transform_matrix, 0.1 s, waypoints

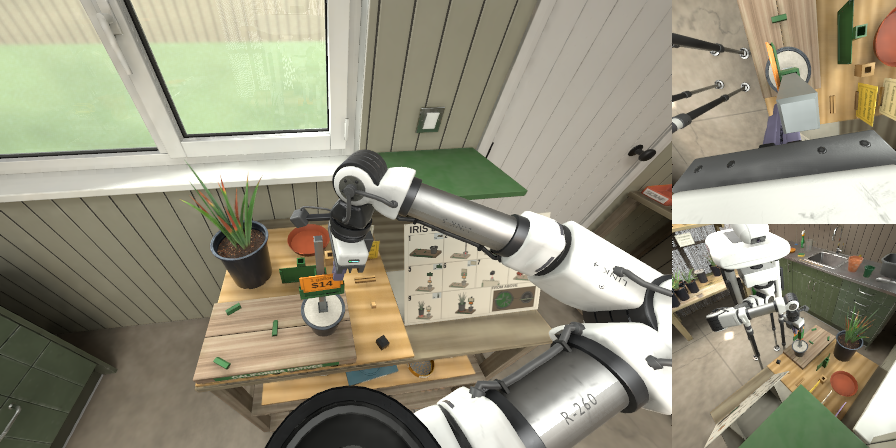R 542 55 284, -3 13 -99, 95 31 1, 1. Base. Head 9 42. Camera 253 13 682, 73 12 -67, 16 -99 0
matrix: -0.313 0.949 -0.034 0.542 0.940 0.315 0.134 0.055 0.138 0.010 -0.990 0.284; gripper: 0.001
base: 0.000 0.000 0.000
head: 0.158 0.734

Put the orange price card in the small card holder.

matrix: -0.283 0.959 -0.031 0.542 0.948 0.285 0.144 0.055 0.147 0.011 -0.989 0.272; gripper: 0.000
head: 0.173 0.734
